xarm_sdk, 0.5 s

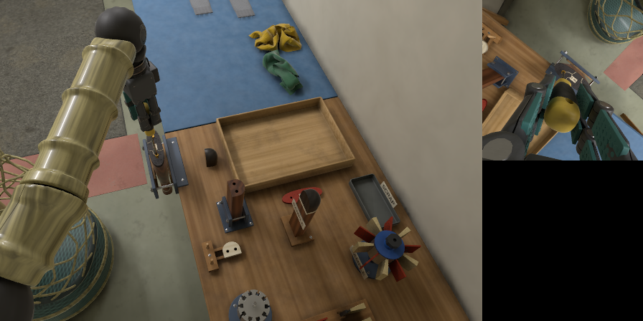R 626 20 311, 1 -2 -100, -62 79 -2, 31. Base. Camera 808 -522 983, 5 53 -85, 100 -2 5
arm.set_servo_cartesian([625.8, 20.4, 311.1, -178.8, 0.1, -141.9])
arm.set_gripper_position(233)
base.move(0.0, 0.0, 0.0)

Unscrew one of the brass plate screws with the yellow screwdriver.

arm.set_servo_cartesian([626.1, 20.8, 318.1, -179.8, 0.3, -146.6])
arm.set_gripper_position(3)
